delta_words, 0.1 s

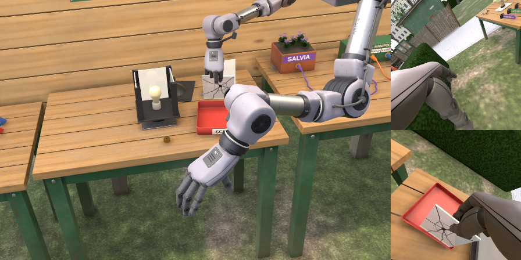R 59 846 1592, 1 94 34, -3 34 -94, 0, tips 15 39 124, 21 53 126, 5 52 126, -12 43 56, -28 40 51. L -6 680 724, 0 100 0, 93 0 36, 96, tips 15 12 123, 26 -105 124, 5 -106 125, -16 -106 122, -40 -102 103. Base. Camera 1026, -3 57 82, 100 4 0

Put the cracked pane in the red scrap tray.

R right 1 down 1 tipaway 0t503525489i499486494m500488493r500499501l500499500 L right 0 B500500500
